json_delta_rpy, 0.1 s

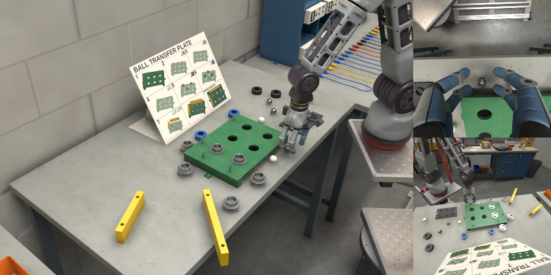R 656 114 46, 0 0 -100, 60 80 -1, 42, tips 19 -29 147, 18 29 147, -18 29 147, -18 -29 147. Base. Camera 925 1269 892, 2 -81 -58, -100 -3 1

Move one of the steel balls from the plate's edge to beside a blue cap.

{"arm": {"position": {"x": -0.1, "y": 0.0, "z": -2.5}, "grip": 0.32, "thumb": {"thumb_x": 0.0, "thumb_y": 2.1, "thumb_z": 0.0}, "index": {"index_x": 0.0, "index_y": -2.0, "index_z": 0.0}, "middle": {"middle_x": 0.0, "middle_y": -2.0, "middle_z": 0.0}, "ring": {"ring_x": 0.0, "ring_y": 1.2, "ring_z": 0.1}}}
